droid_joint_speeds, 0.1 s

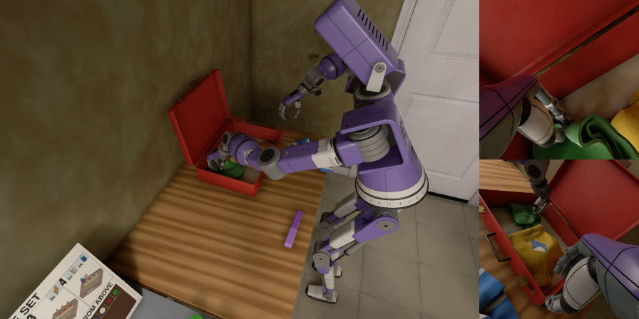R joints 29 94 -30 138 56 -41 37, 360 -264 203, -1 0 -100, 92 40 -1, 37, tips 15 21 124, 21 72 125, 4 73 125, -12 73 121. L joints 78 8 -76 50 35 -55 53, 631 26 40, -8 -1 -100, -100 -1 8, 2, tips 9 -32 125, 26 -46 124, 4 -52 127, -12 -48 122. Torso joints 484. Base. Camera 148 926 1009, 28 -68 -67, -94 -35 -3

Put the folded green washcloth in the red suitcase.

[0.00, 0.00, 0.00, 0.00, 0.00, 0.00, 0.00, 0.62, 0.000, 0.000, 0.000, 0.000, 0.000, 0.000, 0.000, 0.000, 0.000, 0.000, 0.000, 0.000, -0.01, -0.11, 0.01, -0.22, -0.02, 0.06, 0.03, 1.00, 0.000, 0.000, 0.000, 0.000, 0.000, 0.000, 0.000, 0.000, 0.000, 0.000, 0.000, 0.000, 0.000, 0.000, 0.000, 0.00]
